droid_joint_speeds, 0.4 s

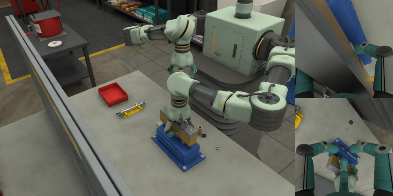R joints 91 14 -69 123 -129 137 134, 340 -19 218, 0 0 -100, -26 97 0, 27, tips 0 -21 133, 19 11 133, -18 11 132. L joints 89 30 -92 109 -125 107 44, 460 110 93, -1 0 -100, 100 0 -1, 31, tips 0 24 133, 21 -11 133, -20 -12 133. Torso joints 326. Base. Camera 893 621 777, -40 -69 -60, -83 55 -7

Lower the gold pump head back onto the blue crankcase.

[0.00, 0.00, 0.00, 0.00, 0.00, 0.00, 0.00, 0.82, 0.000, 0.000, 0.000, 0.000, 0.000, 0.000, 0.000, 0.000, 0.000, -0.03, 0.00, -0.01, 0.00, -0.02, -0.02, 0.01, 0.89, 0.000, -0.003, -0.001, -0.003, -0.002, 0.000, 0.000, 0.000, 0.000, 0.000, 0.000, 0.000, 0.000]
